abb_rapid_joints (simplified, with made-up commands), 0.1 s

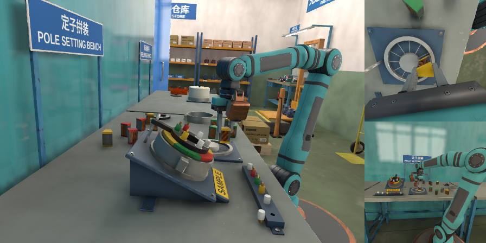R joints -51 -20 120 0 80 -73, 305 300 86, -1 0 -100, -83 -56 0, 37. Base. Camera 139 1194 321, 35 -91 -23, -93 -37 6
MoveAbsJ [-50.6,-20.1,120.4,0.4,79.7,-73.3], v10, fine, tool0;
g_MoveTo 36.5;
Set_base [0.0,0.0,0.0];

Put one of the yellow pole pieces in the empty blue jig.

MoveAbsJ [-50.7,-20.0,121.8,0.4,78.1,-73.3], v80, fine, tool0;
g_MoveTo 25.3;
Set_base [0.1,0.0,0.0];
